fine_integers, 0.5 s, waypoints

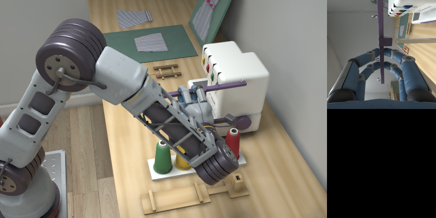R 788 47 305, 2 100 -1, 1 -1 -100, 3, tips 18 -9 145, 18 10 146, -18 10 145, -18 -8 145. Camera 560 -707 944, 16 73 -66, 98 -21 -1
78758,4743,30520,-15811,72,-213,256,1843,-852,14514,1842,1004,14572,-1842,1028,14512,-1842,-833,14526

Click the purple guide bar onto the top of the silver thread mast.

78719,4551,29720,-15840,66,-215,0,1843,2655,11913,1842,-3975,10104,-1842,-3788,10315,-1842,3948,10159
